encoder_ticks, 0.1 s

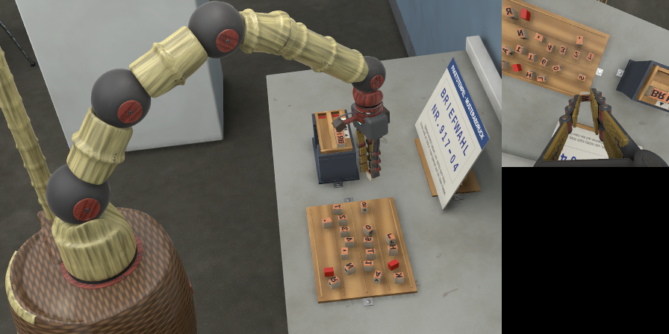R joints -2 38 23 70 0 48 3, 729 22 128, 1 -1 -100, 1 100 -1, 21. Torso joints 279. Camera 6 -1232 1385, 24 73 -64, 90 -41 -13
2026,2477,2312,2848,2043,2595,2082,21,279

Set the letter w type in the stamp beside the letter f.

1975,2481,2290,2824,2044,2642,1967,13,278
